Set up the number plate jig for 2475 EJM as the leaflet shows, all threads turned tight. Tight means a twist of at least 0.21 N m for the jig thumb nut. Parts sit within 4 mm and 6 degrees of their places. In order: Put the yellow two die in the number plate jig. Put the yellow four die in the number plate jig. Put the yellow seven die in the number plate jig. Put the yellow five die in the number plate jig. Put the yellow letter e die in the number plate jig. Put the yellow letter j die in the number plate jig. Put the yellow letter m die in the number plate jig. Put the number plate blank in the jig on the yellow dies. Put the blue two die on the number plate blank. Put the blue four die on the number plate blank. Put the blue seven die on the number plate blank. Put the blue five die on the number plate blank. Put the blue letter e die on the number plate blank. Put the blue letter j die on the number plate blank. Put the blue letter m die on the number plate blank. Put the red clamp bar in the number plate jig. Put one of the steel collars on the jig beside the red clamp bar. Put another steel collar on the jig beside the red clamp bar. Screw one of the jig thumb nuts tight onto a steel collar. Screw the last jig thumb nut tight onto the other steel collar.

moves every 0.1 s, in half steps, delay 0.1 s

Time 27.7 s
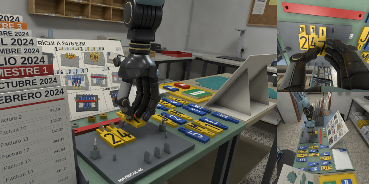C517 R499563402501600500572500570012t500481676i530516679m500517679r470517678e530399345

hold
hold
R500502500500502500500
R500506500
R500512500500502500500
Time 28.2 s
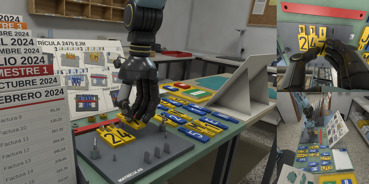C517 R499564401500600500572500569012t500481676i530516679m500517679r470517678e530399346

R500516500
R502520500
R500522500
R500526500
R500524500t500531483i500482492
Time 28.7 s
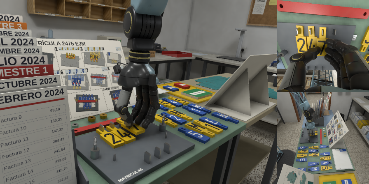C517 R499570402500600500573500568012t500481676i530517679m500517679r470517678e528402348

R500516500500500500500t500523488i500487494m500487494r500488494
R500508500t500508496i500496498m500496498r500497498
Rt500497499i500503499m500503499r500503499
Rt500496500i500504500m500504500r500504500
Rt500495500i500504500m500504500
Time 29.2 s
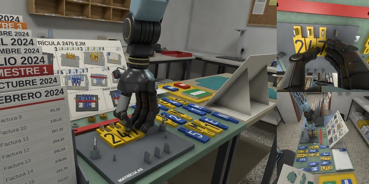C517 R499572402500600500573500568016t500479675i530519678m500519678r470520678e527404349

hold
Rt500498500i500501500m500501500
R500498500t500497501i500502500m500502500r500502500
R502484502t500497501
R504468511
